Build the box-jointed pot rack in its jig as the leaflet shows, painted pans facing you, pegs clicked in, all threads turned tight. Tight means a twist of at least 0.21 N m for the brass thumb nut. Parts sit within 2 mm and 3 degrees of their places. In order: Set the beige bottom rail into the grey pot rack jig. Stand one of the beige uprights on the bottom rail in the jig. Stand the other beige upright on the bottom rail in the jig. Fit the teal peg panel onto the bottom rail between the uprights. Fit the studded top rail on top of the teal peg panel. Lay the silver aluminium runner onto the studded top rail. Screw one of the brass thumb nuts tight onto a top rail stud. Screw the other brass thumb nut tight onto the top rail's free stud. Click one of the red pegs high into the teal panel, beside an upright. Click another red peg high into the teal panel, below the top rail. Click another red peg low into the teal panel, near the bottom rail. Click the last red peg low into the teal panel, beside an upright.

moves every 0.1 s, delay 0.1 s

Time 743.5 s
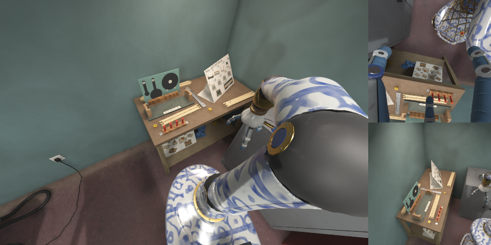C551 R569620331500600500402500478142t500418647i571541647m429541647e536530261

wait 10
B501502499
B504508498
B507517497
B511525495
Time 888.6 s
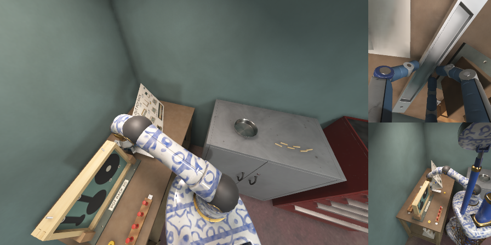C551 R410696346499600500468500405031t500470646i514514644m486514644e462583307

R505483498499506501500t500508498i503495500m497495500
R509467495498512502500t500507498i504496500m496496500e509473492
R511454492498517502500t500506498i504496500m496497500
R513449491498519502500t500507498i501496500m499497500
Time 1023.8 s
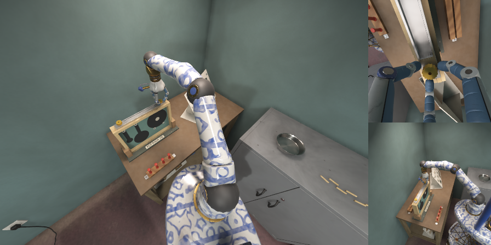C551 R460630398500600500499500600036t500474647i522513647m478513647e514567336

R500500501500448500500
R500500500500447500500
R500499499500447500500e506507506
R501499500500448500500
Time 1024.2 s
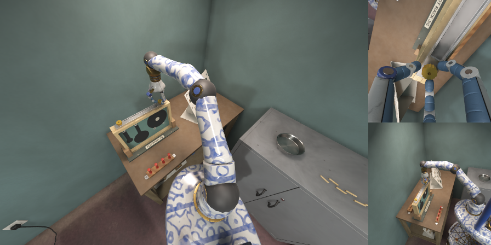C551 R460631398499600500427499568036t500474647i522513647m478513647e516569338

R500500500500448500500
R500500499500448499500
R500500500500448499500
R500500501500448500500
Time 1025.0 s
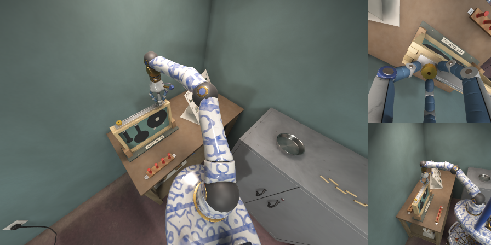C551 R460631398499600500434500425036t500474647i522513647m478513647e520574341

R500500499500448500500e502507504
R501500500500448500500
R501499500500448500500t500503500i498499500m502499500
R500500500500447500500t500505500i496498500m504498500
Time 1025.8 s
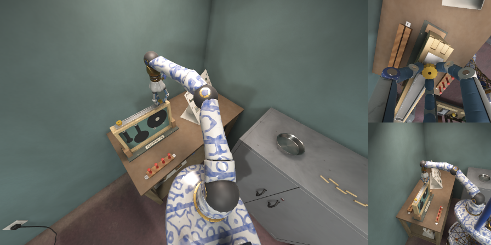C551 R460631398499600499561500421027t500479647i519511647m481511647e521579343

R500501500500540500500t500506497i493496496m508496496
R500501500500548500500t500512495i487493493m513493493e499497498
R500500500500549500500t500514494i484492492m515491492
R500499500500549500500m514490492
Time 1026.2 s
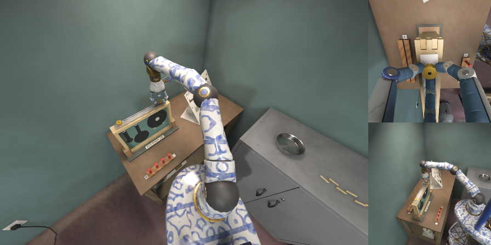C551 R460631398499600500507500400024t500480646i518509646m484511646e521577343

R500499499500549500500i484492492
R500499499500549500500e499496498
R500499500500549500500m513490492
R500499500500549500500
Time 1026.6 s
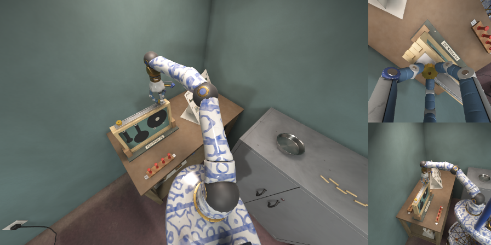C551 R460631398499600500444499417023t500480646i518509646m484510646e520575341

R500499499500549500500
R500499499500548500500e498496498
R500499499500548500500
R500499500500549500500
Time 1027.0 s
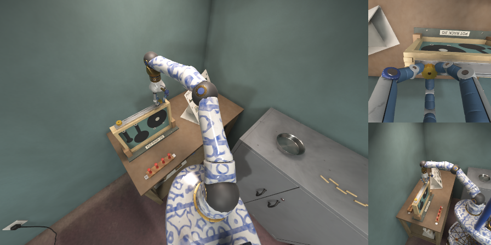C551 R460631398499600500403499477023t500480646i517509646m484510646e519573340

R500499500500549500500
R500499500500549500500
R500499499500545500500e498497498
R500499499500528500500
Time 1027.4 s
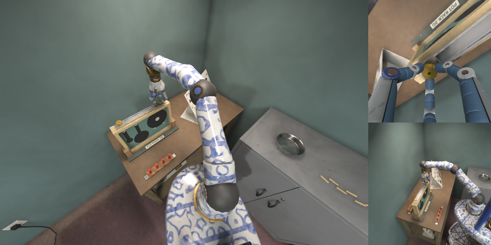C551 R460631398500600500413500550023t500480646i517509646m484510646e517570338

hold
hold
hold
R500500500500519500500t500518491i478488487m520485487
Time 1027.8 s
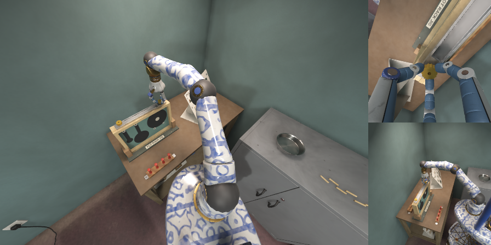C551 R460631398500600500428500570023t500480646i517510646m483510646e517570338

R500500500500539500500t500521489i475486484m524484484
R500500500500545500500m524484483
R500500500501542500500t500521489
R500499499501526500500
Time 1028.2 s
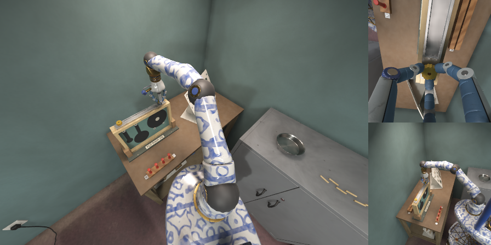C551 R460631398500600500475500597022t500481646i516510645m483509646e515569337

R500499499500509500500
hold
hold
R500499500500519500500
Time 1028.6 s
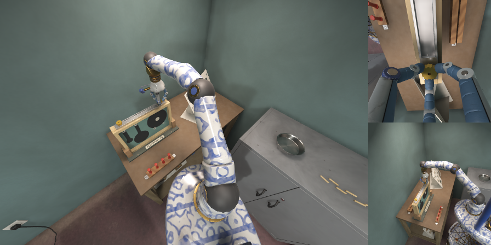C551 R460631398500600500490500599022t500481646i516510645m483509646e514568336

R500500500500539500500e499499498
R499500500501545500500
R500499499500542500500
R500499499500526500500
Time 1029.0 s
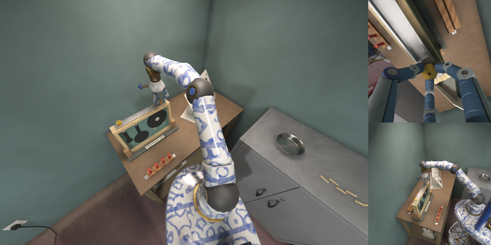C551 R460631398500600500543500590022t500481646i516509645m484510646e513567335

hold
hold
hold
R500499500500510500500t500523487i472485481m526481481
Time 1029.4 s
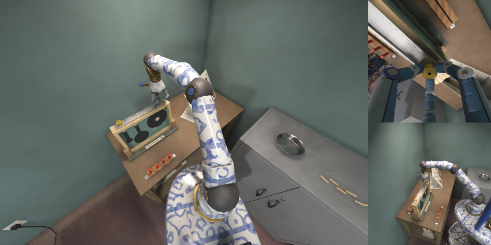C551 R460631398500600500556500583022t500481646i517509646m484510645e513566335

R500499500500519500500t500524487
R500499499500522500500i471485480m526480480
R500499499500522500500
R499499500501522500500
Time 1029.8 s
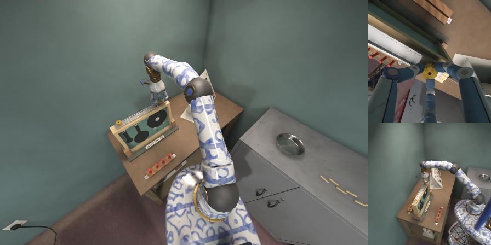C551 R460631398500600500576500565022t500481646i518508646m485511645e512566334

R499499500501521500500
R500499499500513500500i469488480m523478481
R500499499500505500500
hold
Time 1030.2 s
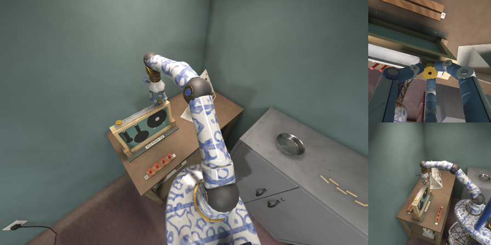C551 R460631398500600500589500546022t500481646i519507646m487512645e511565333

Ri467490480m522476481
R500500500500501500500
R500500500500505500500
R500499500500510500500m521475481e501502502
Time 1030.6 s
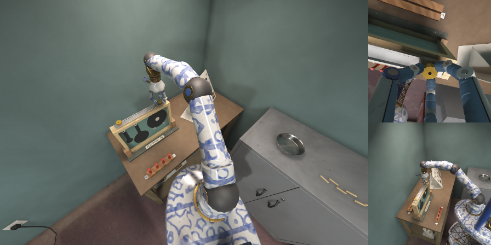C551 R460631398500600500590500544022t500481646i519507646m486511645e511565333

R500499500500512500500
R500500500500511500500i467490479
R500500500500507500500
Ri466491479
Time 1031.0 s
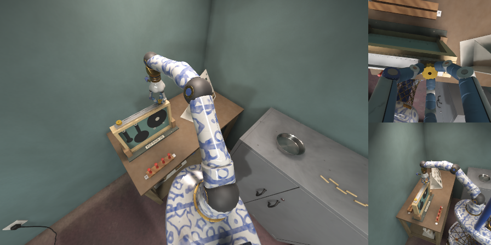C551 R460631398500600500595500532022t500481646i519507646m486511645e511565333

Rt501524486m521474480
hold
hold
Rt501524486i466492479m520474480
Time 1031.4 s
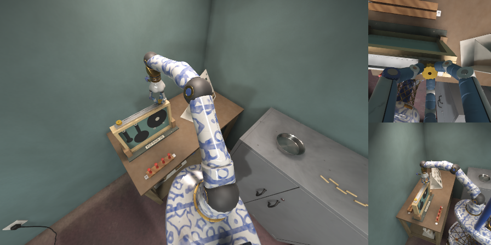C551 R460631398500600500595500530022t500481646i518507646m486511645e511565333

hold
hold
hold
R500500500500499500500
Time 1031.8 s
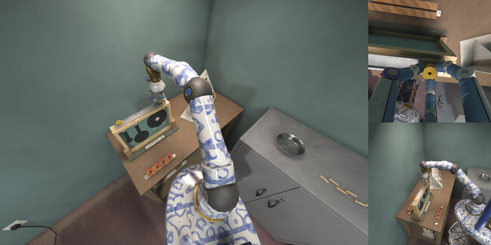C551 R460631398500600500595500530022t500481646i518508646m485510645e511565333

R501499501500496500500t501524487i466492479m521473480
hold
Rt501518490i475490485m520482485
Rt500506497i491497496m507493496
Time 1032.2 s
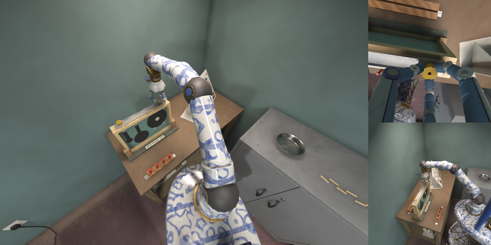C551 R460631398500600500594500535022t500481646i517509646m484509646e511565334

Rt500499500i501500500m501501500
Rt500499500m499501500
Rt500499500i501502500m499501500
Rt500499500i501502500m498501500
Rt500497500i503503500m497501500
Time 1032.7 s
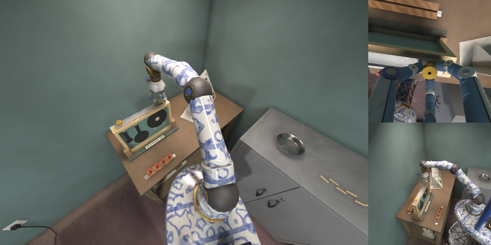C551 R461631398500600500594500534027t500478646i520509646m482511646e511565334

Rt500497500i502502500
Ri502501500m497501500
Ri501501500
Rt500499500i501502500m498501500
Rt500499500m498501500
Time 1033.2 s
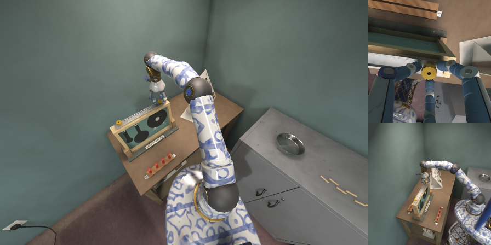C551 R461631398500600500594500534034t500475646i522511646m479512646e511565334

Rt500499500
Rt500499500
hold
R500498499t500502500i498499500m501499500
R501487498t500504500i496498500m503498500
R504477495
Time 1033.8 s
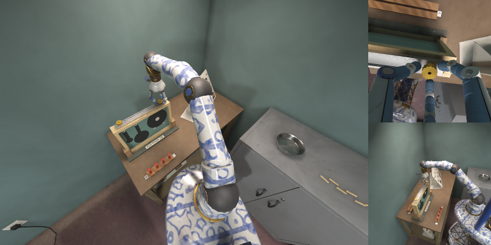C551 R461630398500600500594500534035t500475646i522513646m478513646e511565333

R510481481500499500500t500504500i497498500m503498500
R517490468t500503499i496498499m504498499
R519498466t500510496i487493494m513493494
R515504472t500501500i498499500m502499500
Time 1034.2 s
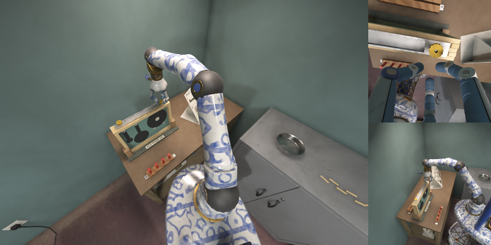C551 R466623389500600501594500534025t500480646i518510646m482510646e517555327

R507504485t500506498i493496497m507496497
R502501496t500495502i506503503m494503503
Rt500496502
hold
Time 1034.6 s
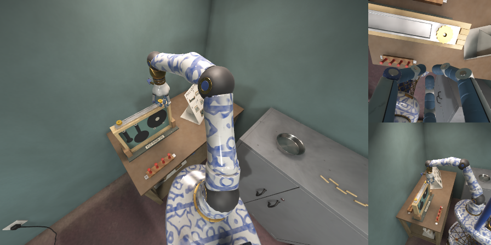C551 R469624383499600500594500534018t500482645i514508645m486508645e521549320

Ri503502501 B499500500
B493496500
B481490500
B470484500
